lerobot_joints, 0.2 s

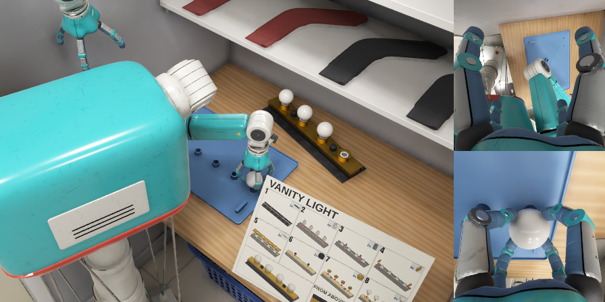R joints 40 -4 132 132 -30 -103 71, 26 -479 57, -2 3 -100, -92 40 3, 45, tips 0 -29 122, 29 0 122, 0 30 122, -29 0 122. L joints 153 20 -95 94 133 -59 -117, 272 -140 510, 32 -19 -93, 78 -50 37, 126, tips 0 73 123, 73 0 123, 0 -73 123, -73 0 123. Torso joints 608. Base. Camera -698 70 1157, 58 -36 -73, -51 -86 2
{"right_j1.pos": 40.4, "right_j2.pos": -4.4, "right_j3.pos": 132.3, "right_j4.pos": 131.8, "right_j5.pos": -30.2, "right_j6.pos": -102.9, "right_j7.pos": 71.2, "right_grip.pos": 36, "right_thumb_x.pos": 0.0, "right_thumb_y.pos": -29.0, "right_thumb_z.pos": 121.9, "right_index_x.pos": 29.3, "right_index_y.pos": 0.0, "right_index_z.pos": 122.4, "right_middle_x.pos": 0.0, "right_middle_y.pos": 29.6, "right_middle_z.pos": 122.0, "right_ring_x.pos": -29.4, "right_ring_y.pos": 0.0, "right_ring_z.pos": 122.3, "left_j1.pos": 153.3, "left_j2.pos": 20.2, "left_j3.pos": -94.6, "left_j4.pos": 94.4, "left_j5.pos": 133.0, "left_j6.pos": -58.8, "left_j7.pos": -117.0, "left_grip.pos": 100, "left_thumb_x.pos": 0.0, "left_thumb_y.pos": 72.7, "left_thumb_z.pos": 123.1, "left_index_x.pos": 72.8, "left_index_y.pos": 0.0, "left_index_z.pos": 123.1, "left_middle_x.pos": 0.0, "left_middle_y.pos": -72.8, "left_middle_z.pos": 123.1, "left_ring_x.pos": -72.8, "left_ring_y.pos": 0.0, "left_ring_z.pos": 123.1, "t1.pos": 607.9, "forward.pos": 0.0, "left.pos": 0.0, "turn_left.pos": 0.0}

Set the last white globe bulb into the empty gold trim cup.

{"right_j1.pos": 40.7, "right_j2.pos": -3.5, "right_j3.pos": 130.9, "right_j4.pos": 133.7, "right_j5.pos": -31.7, "right_j6.pos": -104.9, "right_j7.pos": 70.3, "right_grip.pos": 24, "right_thumb_x.pos": 0.0, "right_thumb_y.pos": -20.3, "right_thumb_z.pos": 119.1, "right_index_x.pos": 13.7, "right_index_y.pos": 0.0, "right_index_z.pos": 116.9, "right_middle_x.pos": 0.0, "right_middle_y.pos": 14.9, "right_middle_z.pos": 117.0, "right_ring_x.pos": -14.5, "right_ring_y.pos": 0.0, "right_ring_z.pos": 116.9, "left_j1.pos": 153.3, "left_j2.pos": 20.2, "left_j3.pos": -94.6, "left_j4.pos": 94.4, "left_j5.pos": 133.0, "left_j6.pos": -58.8, "left_j7.pos": -117.0, "left_grip.pos": 100, "left_thumb_x.pos": 0.0, "left_thumb_y.pos": 72.7, "left_thumb_z.pos": 123.1, "left_index_x.pos": 72.8, "left_index_y.pos": 0.0, "left_index_z.pos": 123.1, "left_middle_x.pos": 0.0, "left_middle_y.pos": -72.8, "left_middle_z.pos": 123.1, "left_ring_x.pos": -72.8, "left_ring_y.pos": 0.0, "left_ring_z.pos": 123.1, "t1.pos": 607.9, "forward.pos": 0.0, "left.pos": 0.0, "turn_left.pos": 0.0}
